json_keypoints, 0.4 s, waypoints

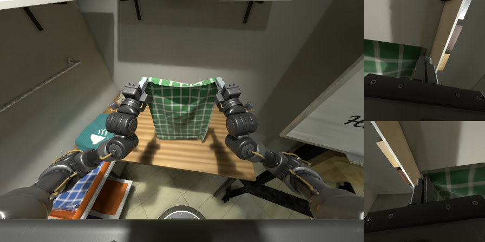R 586 -153 510, 96 21 19, 19 0 -98, 2. L 585 154 511, 96 -21 19, -19 0 98, 2. Base. Head 0 49. Camera 128 0 781, 66 0 -75, 0 -100 0
{"right": {"points": [470.5, -177.5, 487.4, 583.6, -152.7, 521.1, 587.9, -152.6, 499.1]}, "left": {"points": [469.8, 178.9, 488.3, 583.0, 154.2, 521.4, 587.2, 154.2, 499.8]}, "base": [0.0, 0.0, 0.000], "head": [0.000, 0.852]}

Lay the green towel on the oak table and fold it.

{"right": {"points": [470.3, -177.3, 480.6, 583.1, -152.5, 515.6, 587.9, -152.4, 491.2]}, "left": {"points": [470.4, 178.6, 481.2, 583.7, 153.9, 513.6, 587.6, 154.0, 494.0]}, "base": [0.1, 0.0, 0.000]}
